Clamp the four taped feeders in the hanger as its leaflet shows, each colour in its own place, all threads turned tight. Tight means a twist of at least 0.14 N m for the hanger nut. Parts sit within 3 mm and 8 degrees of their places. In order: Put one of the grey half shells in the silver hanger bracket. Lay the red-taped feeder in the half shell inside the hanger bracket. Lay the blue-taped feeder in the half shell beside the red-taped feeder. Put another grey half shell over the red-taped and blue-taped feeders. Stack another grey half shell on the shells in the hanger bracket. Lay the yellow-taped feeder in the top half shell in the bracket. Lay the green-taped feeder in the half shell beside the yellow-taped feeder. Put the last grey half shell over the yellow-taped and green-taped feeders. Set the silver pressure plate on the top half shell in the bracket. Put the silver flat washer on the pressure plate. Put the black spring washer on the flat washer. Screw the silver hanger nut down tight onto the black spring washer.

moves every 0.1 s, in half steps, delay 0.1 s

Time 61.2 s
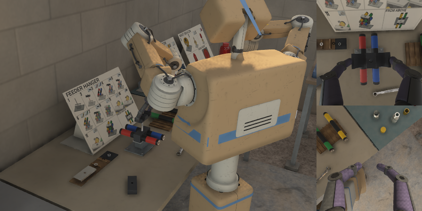C525 R602663670487594532593500537035t500474646i500525646e662585642 L492682612464591519547500588086t500556646i500453646e486585572

L496498494
hold
hold
hold
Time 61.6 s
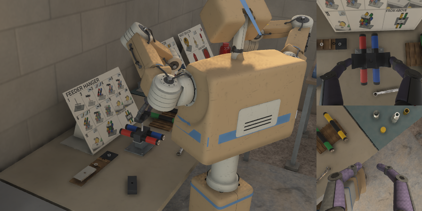C525 R602663670487594532593500537035t500474646i500525646e662585642 L492682612464591519547500588086t500556646i500453646e486584571

L496498494502500501500
L496500491
L496504491
L498510495
L499518497
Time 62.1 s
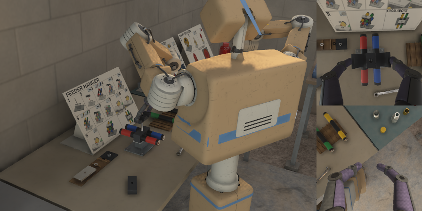C525 R602663670487594532593500537035t500474646i500525646e662585642 L491683611464591520547499588086t500556646i500453646e485585571

L499526497
L500534496
L500540496
L500538496
